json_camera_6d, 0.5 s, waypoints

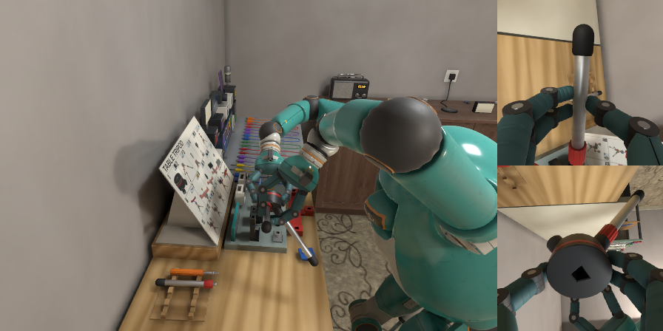R 56 88 886, -5 80 -60, 100 3 -4, 56, tips 0 -39 145, 12 35 146, -12 34 146. L 44 109 740, -59 80 12, -81 -58 -6, 9, tips 0 13 145, 12 -13 146, -12 -13 146. Base. Camera 747, 1 -88 -47
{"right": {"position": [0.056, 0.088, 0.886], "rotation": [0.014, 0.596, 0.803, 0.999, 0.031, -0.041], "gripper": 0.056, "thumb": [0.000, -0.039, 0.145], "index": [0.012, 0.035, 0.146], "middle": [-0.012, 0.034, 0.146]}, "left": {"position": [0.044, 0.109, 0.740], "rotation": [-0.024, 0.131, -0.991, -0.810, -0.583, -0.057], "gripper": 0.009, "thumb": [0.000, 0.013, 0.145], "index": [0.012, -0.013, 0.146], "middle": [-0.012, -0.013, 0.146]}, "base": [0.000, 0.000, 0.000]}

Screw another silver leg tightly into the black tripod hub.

{"right": {"position": [0.056, 0.087, 0.886], "rotation": [0.015, 0.598, 0.802, 0.999, 0.030, -0.041], "gripper": 0.041, "thumb": [0.000, 0.000, 0.132], "index": [0.012, 0.004, 0.136], "middle": [-0.012, 0.003, 0.136]}, "left": {"position": [0.044, 0.109, 0.737], "rotation": [-0.024, 0.131, -0.991, -0.810, -0.584, -0.058], "gripper": 0.000, "thumb": [0.000, -0.017, 0.127], "index": [0.012, 0.015, 0.131], "middle": [-0.012, 0.015, 0.131]}, "base": [0.000, 0.000, 0.000]}
